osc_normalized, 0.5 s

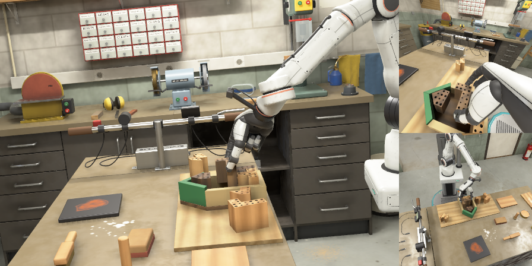R 607 149 130, 45 7 -89, 15 -99 0, 55, tips 21 15 177, 21 118 178, 9 64 89, -14 61 79, -31 60 72. Base. Camera 432 1725 584, 16 -96 -22, -99 -14 -9

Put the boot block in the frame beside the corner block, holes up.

[0.001, -0.005, -0.161, 0.000, 0.000, 0.000, 0.42, 0.000, 0.000, 0.000, 0.000, 0.000, 0.000, 0.000, 0.000, 0.000, 0.000, 0.000, 0.000, 0.000, 0.000, 0.000, 0.000, 0.000, 0.000]
